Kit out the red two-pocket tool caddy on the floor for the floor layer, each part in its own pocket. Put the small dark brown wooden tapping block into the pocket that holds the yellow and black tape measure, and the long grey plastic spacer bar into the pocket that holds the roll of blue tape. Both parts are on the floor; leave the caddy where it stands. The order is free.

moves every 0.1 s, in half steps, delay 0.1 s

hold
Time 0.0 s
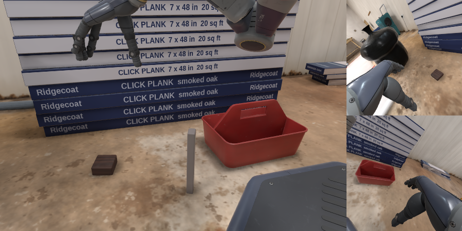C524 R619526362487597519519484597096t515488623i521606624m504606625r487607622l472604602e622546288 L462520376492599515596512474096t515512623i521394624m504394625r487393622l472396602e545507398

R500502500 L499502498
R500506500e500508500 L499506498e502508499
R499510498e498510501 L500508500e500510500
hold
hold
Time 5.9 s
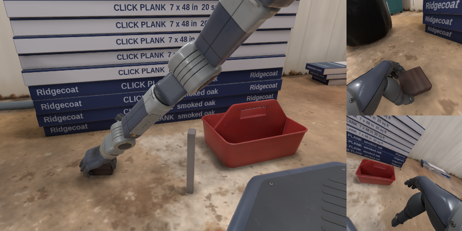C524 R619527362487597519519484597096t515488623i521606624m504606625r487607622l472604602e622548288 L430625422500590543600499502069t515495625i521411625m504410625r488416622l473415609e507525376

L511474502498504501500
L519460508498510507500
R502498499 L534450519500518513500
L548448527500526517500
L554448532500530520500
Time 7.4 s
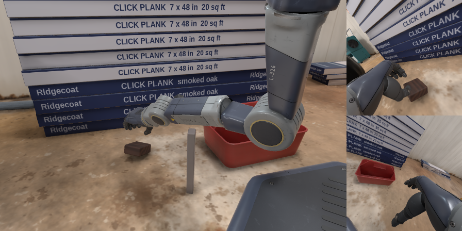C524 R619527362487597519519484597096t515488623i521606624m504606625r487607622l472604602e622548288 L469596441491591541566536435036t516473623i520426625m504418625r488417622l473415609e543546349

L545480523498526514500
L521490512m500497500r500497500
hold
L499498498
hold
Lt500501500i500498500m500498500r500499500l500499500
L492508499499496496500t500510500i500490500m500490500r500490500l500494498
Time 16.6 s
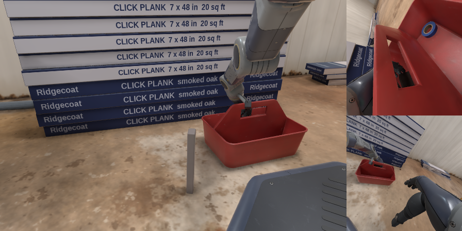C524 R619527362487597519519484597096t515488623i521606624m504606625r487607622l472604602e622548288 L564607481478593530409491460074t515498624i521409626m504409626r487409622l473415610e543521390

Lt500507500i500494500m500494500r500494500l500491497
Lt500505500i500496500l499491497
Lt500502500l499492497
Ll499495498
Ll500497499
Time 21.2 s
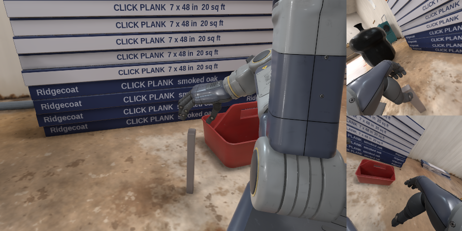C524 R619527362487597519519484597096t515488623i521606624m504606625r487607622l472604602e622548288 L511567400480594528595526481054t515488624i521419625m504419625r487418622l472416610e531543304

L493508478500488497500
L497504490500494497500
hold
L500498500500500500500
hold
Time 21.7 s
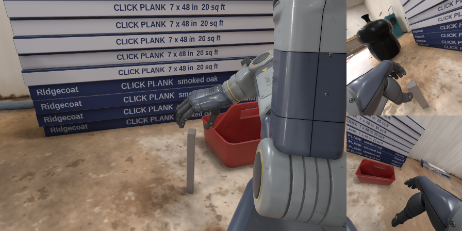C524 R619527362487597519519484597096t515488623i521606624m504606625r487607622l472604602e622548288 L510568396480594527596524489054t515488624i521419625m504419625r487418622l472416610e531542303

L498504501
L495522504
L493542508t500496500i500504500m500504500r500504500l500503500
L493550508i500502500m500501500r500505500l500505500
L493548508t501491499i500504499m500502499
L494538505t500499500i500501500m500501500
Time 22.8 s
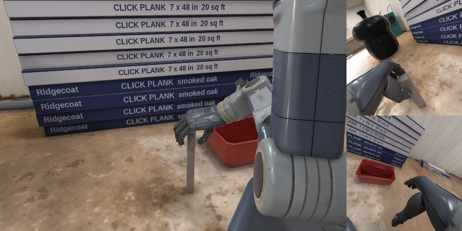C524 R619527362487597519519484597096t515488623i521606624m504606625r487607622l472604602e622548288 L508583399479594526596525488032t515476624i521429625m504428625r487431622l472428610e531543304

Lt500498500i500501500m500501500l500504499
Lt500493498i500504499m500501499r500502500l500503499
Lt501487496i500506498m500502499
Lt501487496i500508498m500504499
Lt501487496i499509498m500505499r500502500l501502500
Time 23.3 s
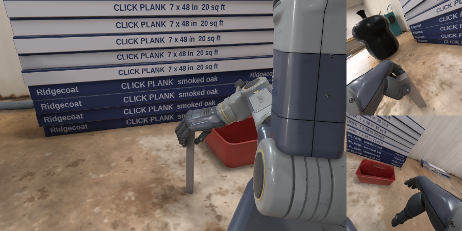C524 R619527362487597519519484597096t515488623i521606624m504606625r487607622l472604602e622548288 L508583398479594526596525488019t515468624i521435625m504434625r487438622l472436609e531543304

hold
hold
Lt501487496i500509497
L501496502m501505498r500501500
L505480504502500499500
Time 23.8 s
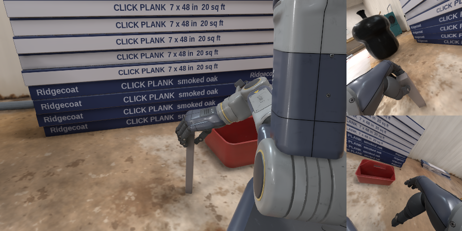C524 R619527362487597519519484597096t515488623i521606624m504606625r487607622l472604602e622548288 L508583398479594526596525488018t515468624i521436625m504435625r487440622l473438609e531543304

L510462510502502499500
L522446523503504498500
L538434537503506498500
L547424545505508496500
L549422548505508496500
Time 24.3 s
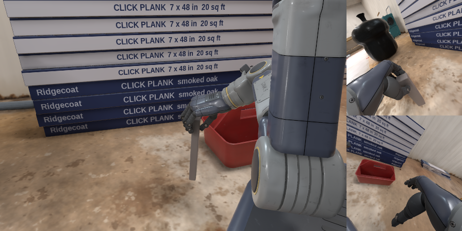C524 R619527362487597519519484597096t515488623i521606624m504606625r487607622l472604602e622548288 L514570405482594529596523486018t515469624i521436625m504435625r487441622l473438609e532546313

L554424552505510496500
L555426553506510495500
L561432557506510495500
L562444559505510496500
L561464557503510498500
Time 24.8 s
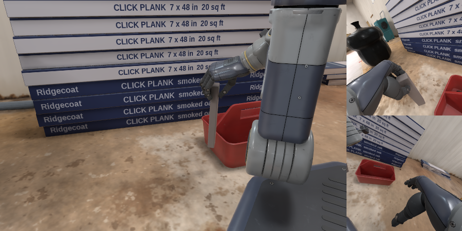C524 R619527362487597519519484597096t515488623i521606624m504606625r487607622l472604602e622548288 L530551420488593535595520478018t515469624i521436625m504435625r487441622l473438609e538548335

L553484550503508498500
L541500537503506498500
L526508525502504499500
L512506513
L504500502502502499500
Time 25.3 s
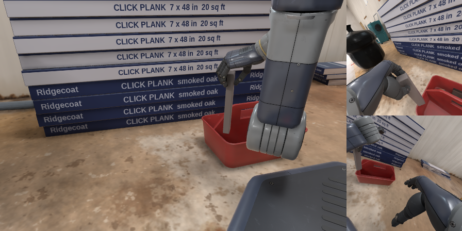C524 R619527362487597519519484597096t515488623i521606624m504606625r487607622l472604602e622548288 L542549431491592537594520473018t515469624i521436625m504435625r487441622l473438609e542547344

hold
hold
L514518512499504498500
L530542523496506498500
L536566528494508499500t502486496i500508498
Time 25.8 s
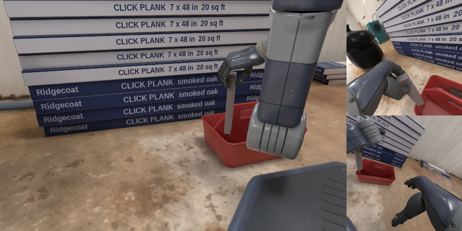C524 R619527362487597519519484597096t515488623i521606624m504606625r487607622l472604602e622548288 L544552432493593537594519471018t515469624i521436625m504436625r487441622l473438609e542547344

L534582532496510501500
L526590531494512502500
L516588525492512503500
L509574518495510504500
L504554512497506502500
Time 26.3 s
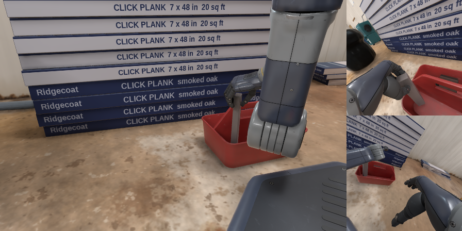C524 R619527362487597519519484597096t515488623i521606624m504606625r487607622l472604602e622548288 L552575440495595532590518460018t516469624i522436625m504436625r487441622l473438609e542547345

L500534507497504502500
L498522504
L500514503498502501500
L500510503t501489497i499506498m500503499
Lt500496499i500502500m500501500
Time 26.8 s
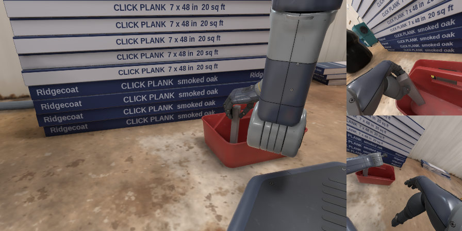C524 R619527362487597519519484597096t515488623i521606624m504606625r487607622l472604602e622548288 L552583442494595530588519457018t516469624i522436625m504436625r487441622l473438609e542547346

Lt500501500i500499500m500499500r500499500l500499500
Lt500502500i500498500m500498500r500497500l500498500
Lt500504500i500497500m500497500r500496500l500496500
Lt500504500i500496500m500496500r500495500l500495500
Lt500508500i500494500m500494500r500490500l500489500
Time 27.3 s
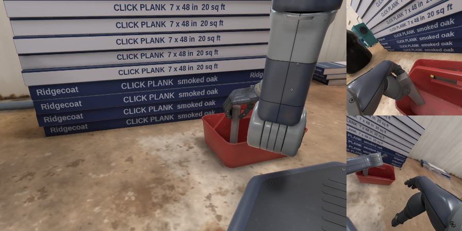C524 R619527362487597519519484597096t515488623i521606624m504606625r487607622l472604602e622548288 L552583442494595530588519457024t516472624i521433625m504432625r487438622l473435609e542547346

Lr500490500l500490500
Lr500492500
Lt499502500
Lm500499500
hold
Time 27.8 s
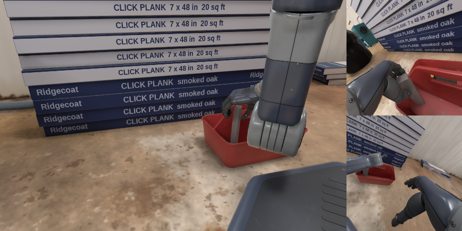C524 R619527362487597519519484597096t515488623i521606624m504606625r487607622l472604602e622548288 L552583442494595530588519457037t515479624i521427625m504427625r487426622l473424609e542547345

hold
hold
hold
hold
hold
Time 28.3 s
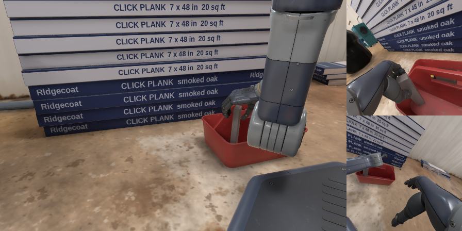C524 R619527362487597519519484597096t515488623i521606624m504606625r487607622l472604602e622548288 L552583442494595530588519457038t515479624i521427625m504426625r487426622l473424609e542547345

hold
hold
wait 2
L499484498
L498468497
L499452496
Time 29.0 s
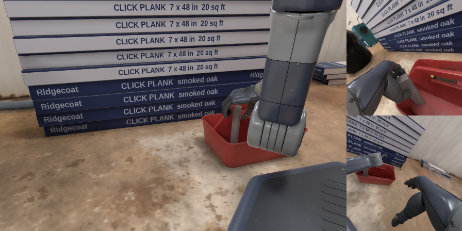C524 R619527362487597519519484597096t515488623i521606624m504606625r487607622l472604602e622548288 L552581442494595530588519457038t515479624i521427625m504426625r487426622l473424609e542547345

L500440493t500505500i500495500m500496500r500496500l500495500
L499426486t500513500i500487500m500487500r500487500l500487500
L498418477t500521500i500480500m500480500r500483500l500484499
L496422468t501523500i500476500m500476500r500478500l500482496
L495430461t500521499i499482500m500480500r500479499l500486494
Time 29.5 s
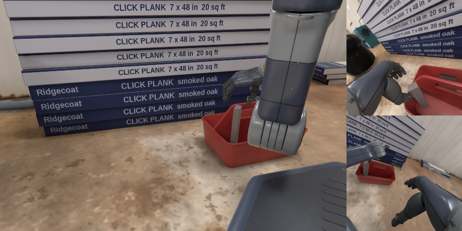C524 R619527362487597519519484597096t515488623i521606624m504606625r487607622l472604602e622548288 L551562438494595530588519457071t515496625i522410626m504410625r487411622l472409608e543547346

L496446465l500491495
L497462472i500496499l499493496
L496482485
L499494496
hold
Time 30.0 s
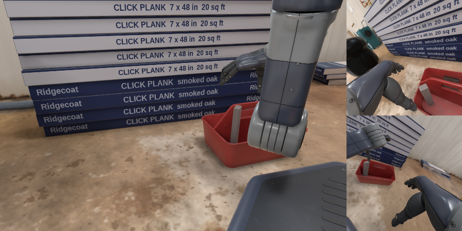C524 R619527362487597519519484597096t515488623i521606624m504606625r487607622l472604602e622548288 L550552431494595530588519457096t515512623i521395624m504394625r487393621l473399604e543547345

hold
hold
hold
hold
hold
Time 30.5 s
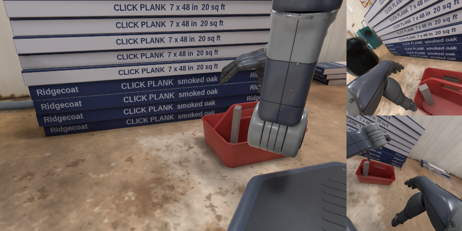C524 R619527362487597519519484597096t515488623i521606624m504606625r487607622l472604602e622548288 L550552431494595530588519457096t515512623i521394624m504394625r487393621l473399604e543547345

hold
hold
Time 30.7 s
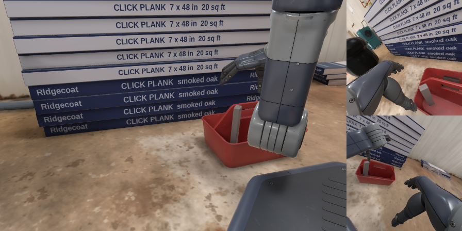C524 R619527362487597519519484597096t515488623i521606624m504606625r487607622l472604602e622548288 L550552431494595530588519457096t515512623i521394624m504394625r487393621l473399604e543547345

hold
hold
hold
hold
hold
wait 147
done
